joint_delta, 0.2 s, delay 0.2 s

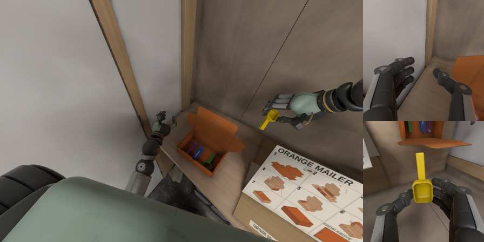R joints 114 69 -92 125 -70 6 83, 531 -241 379, 45 33 -83, 28 83 48, 35, tips 0 -28 145, 23 25 146, 0 25 147, -23 25 147. L joints -21 -3 -4 126 4 -26 82, 558 214 197, 98 1 -19, 0 -100 -6, 39, tips 0 29 145, 23 -28 147, 0 -28 147, -23 -28 147. Torso joints 922. Base. Camera 127 18 719, 62 17 -77, 26 -97 0

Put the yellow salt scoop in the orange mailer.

R502353504538489480688485t500514496i500493498m500491498r500492498 L500500500501500499500501i500500499m500500500r500500500 B500500500
